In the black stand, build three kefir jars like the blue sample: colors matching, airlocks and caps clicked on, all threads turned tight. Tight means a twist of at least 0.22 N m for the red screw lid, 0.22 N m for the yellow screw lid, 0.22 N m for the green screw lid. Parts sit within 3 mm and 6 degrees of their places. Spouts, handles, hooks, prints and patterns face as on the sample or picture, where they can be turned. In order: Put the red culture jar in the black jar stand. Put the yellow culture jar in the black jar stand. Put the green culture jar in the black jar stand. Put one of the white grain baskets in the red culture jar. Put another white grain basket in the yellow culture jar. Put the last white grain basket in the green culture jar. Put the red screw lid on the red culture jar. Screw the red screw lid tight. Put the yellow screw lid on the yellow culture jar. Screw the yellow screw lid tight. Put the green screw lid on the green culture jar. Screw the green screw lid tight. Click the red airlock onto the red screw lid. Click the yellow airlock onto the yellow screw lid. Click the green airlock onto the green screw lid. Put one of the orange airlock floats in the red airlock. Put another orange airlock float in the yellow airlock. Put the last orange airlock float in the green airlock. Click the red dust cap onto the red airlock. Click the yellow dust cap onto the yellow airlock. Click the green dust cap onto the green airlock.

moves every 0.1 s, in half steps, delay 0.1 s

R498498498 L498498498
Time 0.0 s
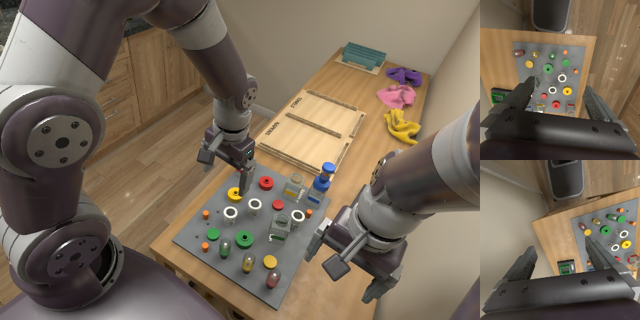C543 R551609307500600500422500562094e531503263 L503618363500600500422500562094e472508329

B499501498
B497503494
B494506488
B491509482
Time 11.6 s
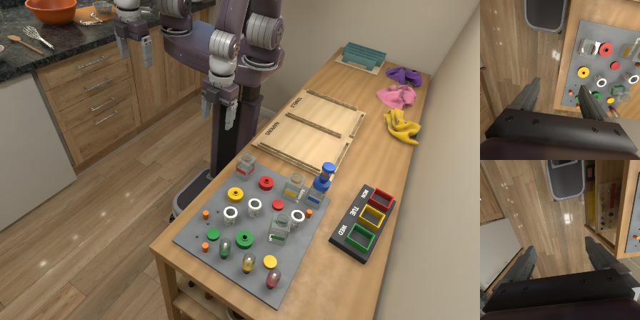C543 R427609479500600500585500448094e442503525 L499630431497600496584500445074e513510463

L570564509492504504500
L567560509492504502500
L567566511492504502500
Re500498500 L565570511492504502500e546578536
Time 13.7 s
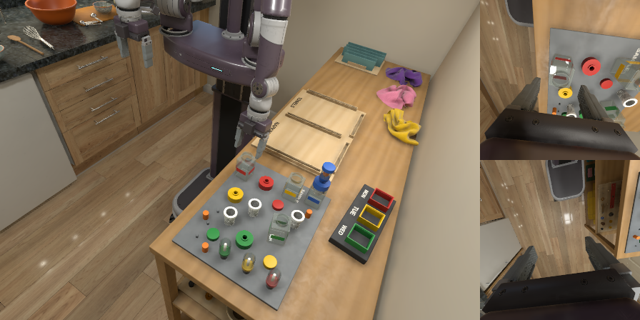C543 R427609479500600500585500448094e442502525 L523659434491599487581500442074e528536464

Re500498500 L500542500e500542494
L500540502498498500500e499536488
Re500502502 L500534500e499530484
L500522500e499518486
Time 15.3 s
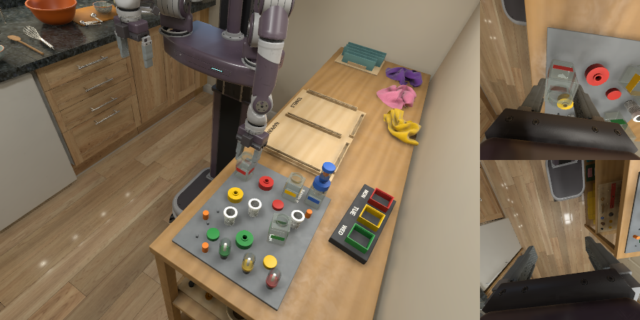C543 R427609479500600500585500448094e442502525 L523670433491599487582500443054e528546459

L504416502
L524398501500492500500
Re500500498 L554398501500484500500e534400496
L586414506500474500500
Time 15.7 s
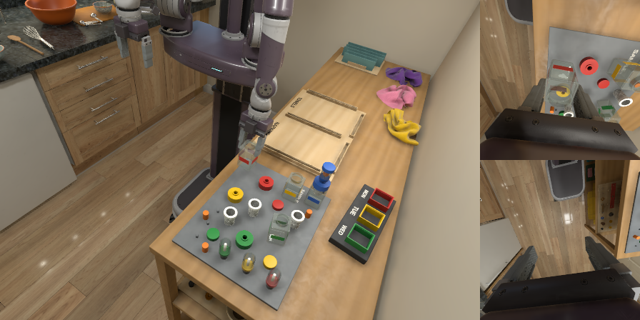C543 R427609479500600500585500448094e442502525 L525654433491599486584499445054e529531461

L613440509502464500500
L628460506502458500500
L634478498502454498500
L636488487500452498500
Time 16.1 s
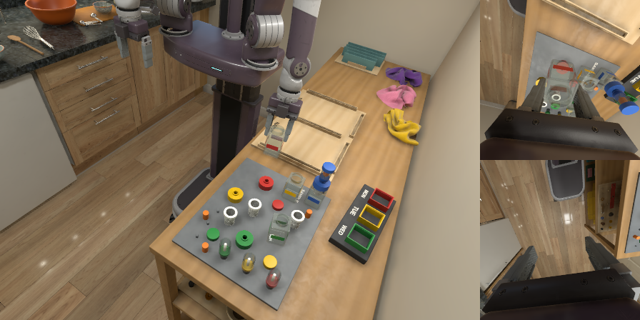C543 R427609479500600500585500448094e442502525 L547639434494599485595501467054e543516460

L635496479500452498500
L633502478502452498500
L633506476502452498500
L633508472500452498500
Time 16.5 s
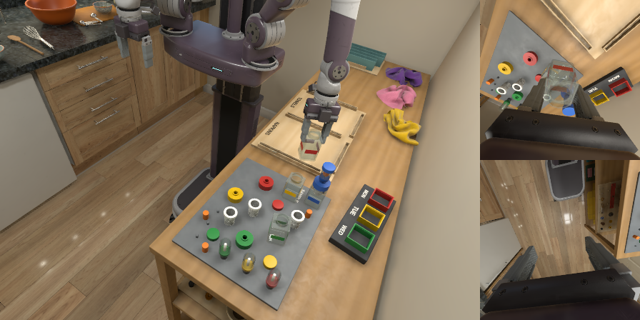C543 R427609479500600500585500448094e442502525 L576639430499599484600501502054e561516457

L629512468500452496500
L629516466500452496500
L628518462500452498500
L626522460500452498500
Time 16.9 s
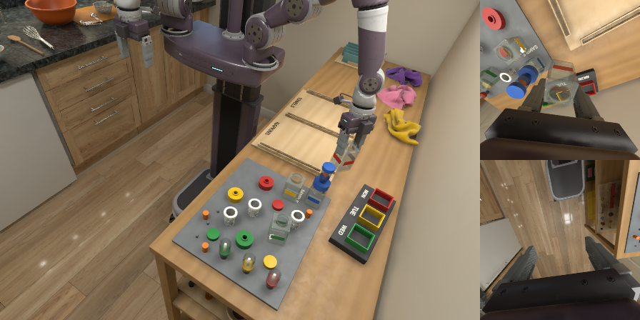C543 R427609479500600500585500448094e442502525 L604642423505599485593501537054e574526455

L624526456498452498500
L614530458498456496500
L600534461500462496500
L575530470498470498500
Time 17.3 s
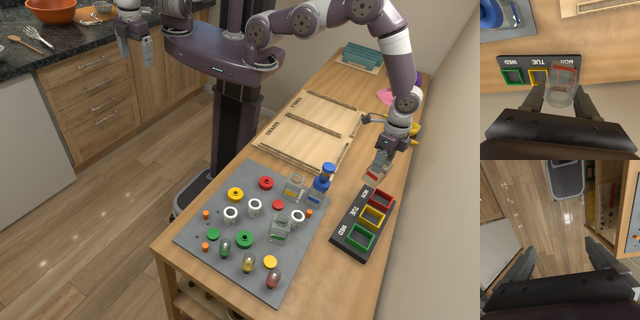C543 R427609479500600500585500448094e442502525 L631648413509599488575501566054e585543450

L543526484498480498500
L520518493498490498500
L508510498500496498500
hold
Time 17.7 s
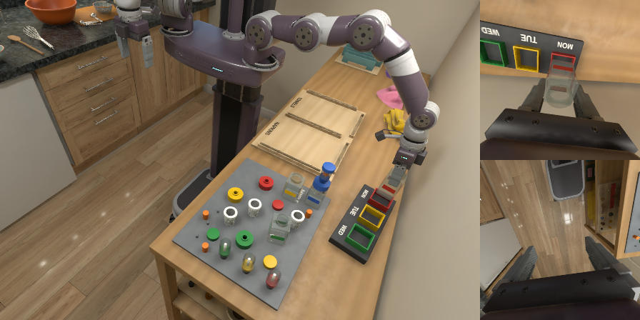C543 R427609479500600500585500448094e442502525 L642655409511599490563501577054e590557448

L498500502
hold
hold
hold
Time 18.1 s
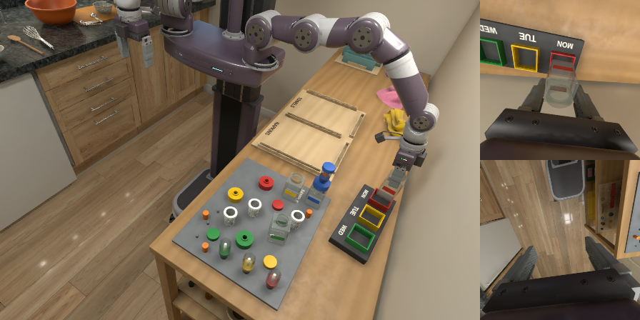C543 R427609479500600500585500448094e442502525 L643655408512599490563500578054e590558448

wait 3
L496496502
hold
L498496502
hold
L498498502
L498506502
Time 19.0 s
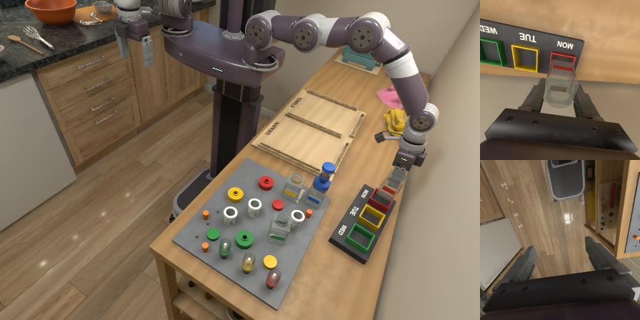C543 R427609479500600500585500448094e442502525 L642655409512599490563500578054e590558448

L496518504
L496530504498498500500
L498534504
L498532502500498498500
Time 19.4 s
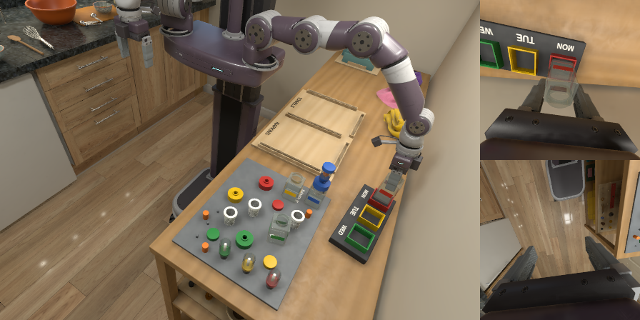C543 R427609479500600500585500448094e442502525 L642661409512599490562501578054e591560447

L496528502
L498516502
L498506502
hold
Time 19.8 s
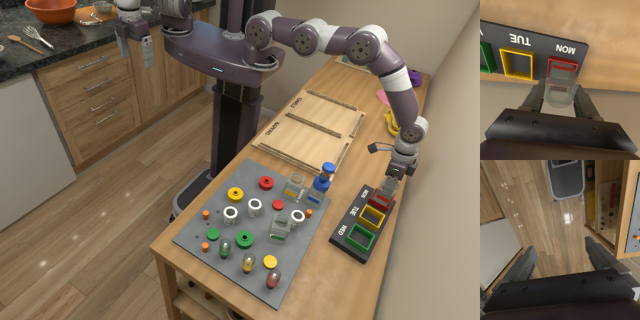C543 R427609479500600500585500448094e442502525 L642667409513599490562500579054e592565447

hold
hold
L498498502500500500520
hold
hold
